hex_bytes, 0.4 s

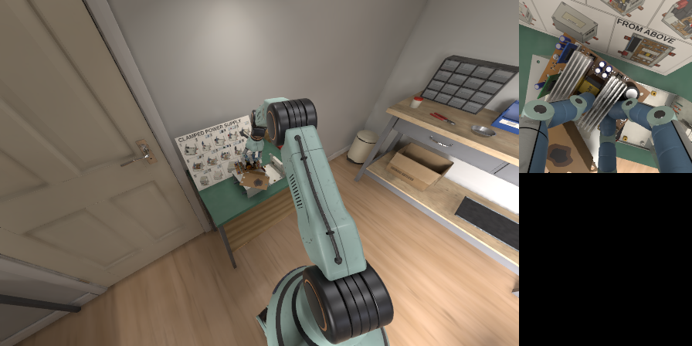R -41 631 700, -17 98 10, 92 13 38, 10, tips 0 -21 146, 6 8 142, -6 7 143. Base. Camera 769, 0 73 68, 100 0 0

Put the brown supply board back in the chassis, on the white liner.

78E8FA6EE7A5849AF3F0F80083C7C17CE7D57B082A7E07D2800800800
